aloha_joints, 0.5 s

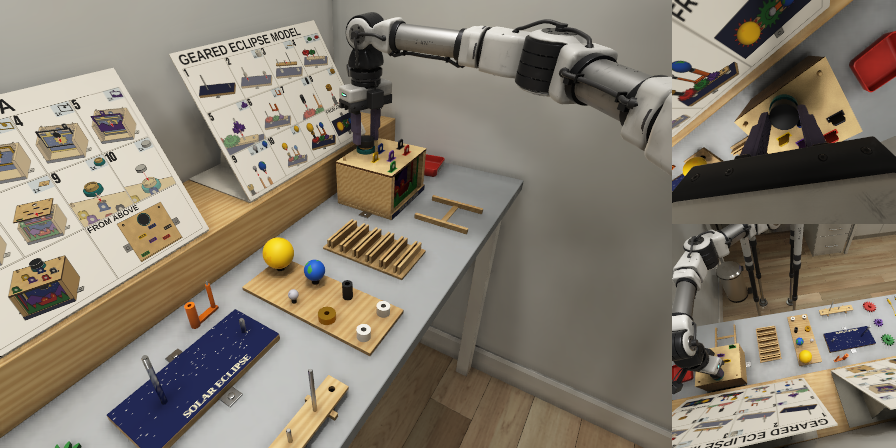R joints 44 92 -87 54 -90 93 23, 884 -202 894, 1 0 -100, -24 -97 -1, 38. Torso joints 606. Base. Camera 281 491 1260, 60 -58 -55, -71 -70 -4
[0.773, 1.597, -1.521, 0.935, -1.576, 1.620, 0.404, 0.35, 0.606, 0.000, 0.000, 0.000]

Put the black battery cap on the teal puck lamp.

[0.772, 1.601, -1.531, 0.934, -1.570, 1.616, 1.539, 0.00, 0.606, 0.000, 0.000, 0.000]
